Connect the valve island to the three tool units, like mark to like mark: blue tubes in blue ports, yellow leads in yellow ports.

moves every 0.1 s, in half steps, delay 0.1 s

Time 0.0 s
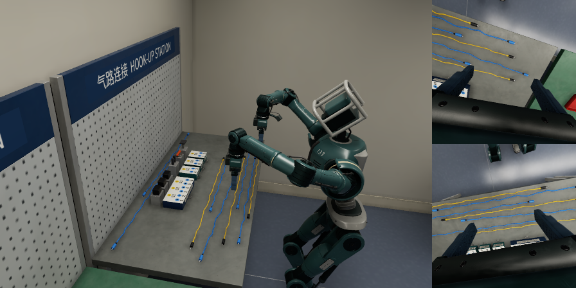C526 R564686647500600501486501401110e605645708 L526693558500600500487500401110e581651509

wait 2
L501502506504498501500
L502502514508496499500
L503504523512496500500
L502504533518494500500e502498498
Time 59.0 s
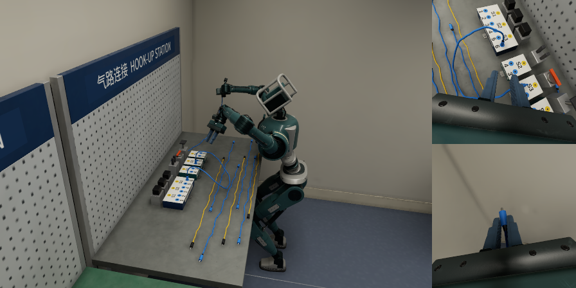C526 R516701902487544589599500514012e594688871 L494715699454577455430499572024e540666652

R553400525518512500500
R552400521518512500500e523478495
R552398517518512502500e523476493
R551396513518510502500e517484496
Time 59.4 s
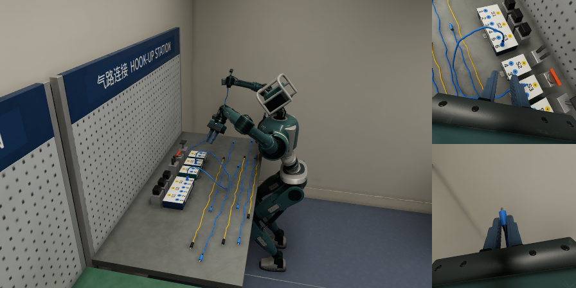C526 R528680908495531595600499506012e600685871 L494715699454576455430500572024e540666652

R549400510518510500500e510492497
R541414509516508500500
R531434508512506500500
R518464504
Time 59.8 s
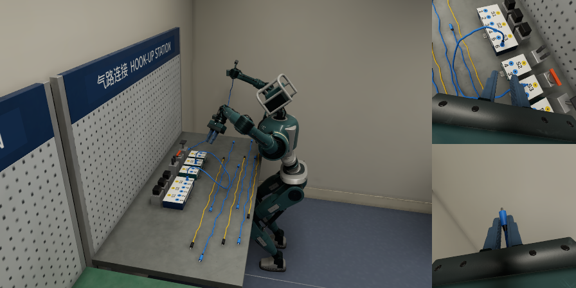C526 R538660910501519598600500499012e603682870 L494715699454576455430500572024e540666652

R506488501
R500500500502500500500
hold
hold
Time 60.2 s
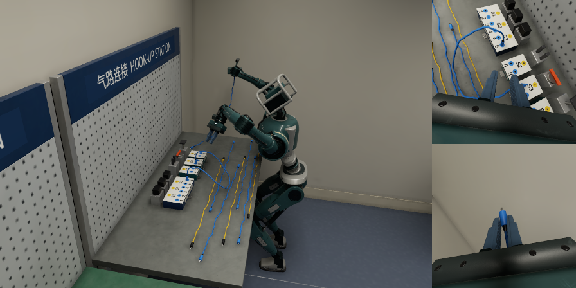C526 R539657911502517599600500498012e604681869 L494715699453576455430499572024e540666652

hold
hold
hold
hold
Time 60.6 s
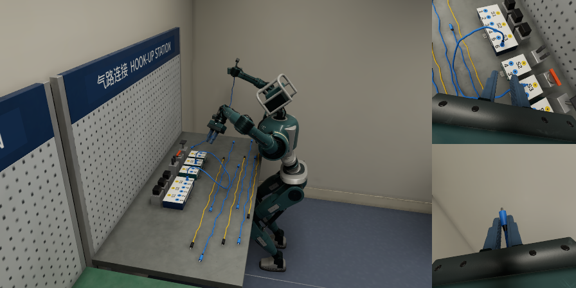C526 R539657911502517599600500498012e604681870 L494715699453576455430499572024e540666652

L494506531500504500508
L485512567500508502500
L478516592498510502500
L477518602498510502500e466490594
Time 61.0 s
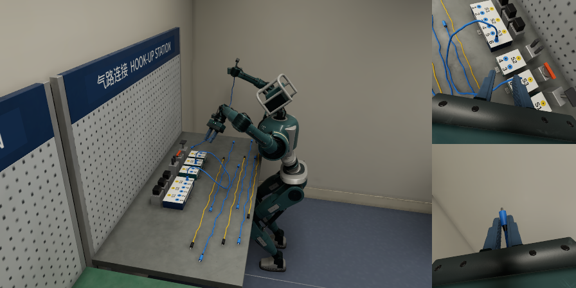C526 R539657911502517599600500498012e604681870 L492716708451576457433499574032e537665657

L476520608500510502500e469494601
L476520610499512504500e473504599
L476520608499514504500e477512596
L476520610500512502500e481516596
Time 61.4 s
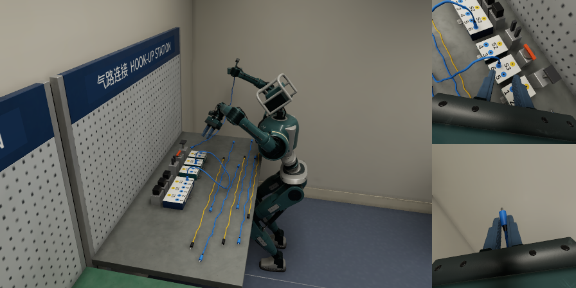C526 R539657911502517599600500498012e604681870 L487720731447575460439499579032e530664678

R500498500 L476518610500512502500e487522599
L476520608500512502500e494526596
L476520608497514504500
L476522606497514504500
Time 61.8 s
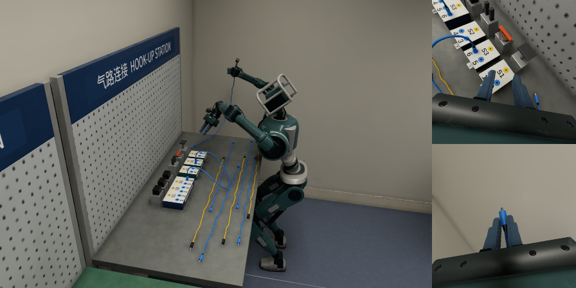C526 R539657911502517599600500498012e604681869 L482725754443574464446500584032e527669700

L476532604500512502500
L477544600500512502500
L480562590499514504500e509558582
L482574578499514504500e507566568
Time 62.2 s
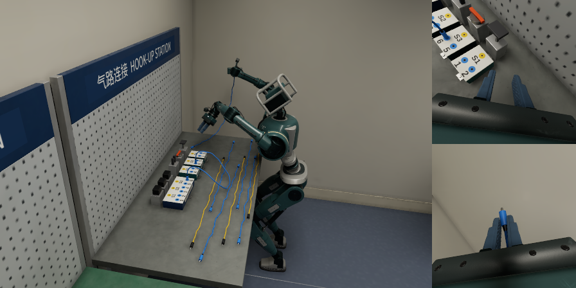C526 R539657911502517599600500498012e604681869 L476735779438572469455500589032e529682724

L484586564499512504500e499582554
L485594553500512502500e495590540
L489584539500510502500e498580532
L492564527500508502500e496574518
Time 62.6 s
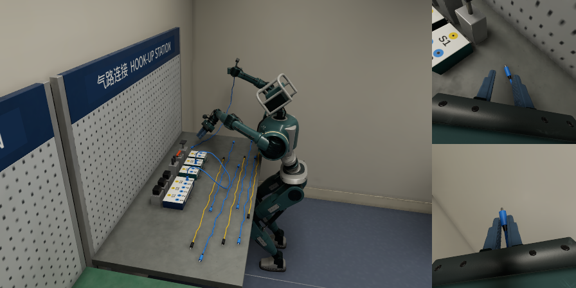C526 R539657911502517599600500498012e604681870 L474751790435571473462500592032e529696733

L496536516e495550505
hold
hold
hold
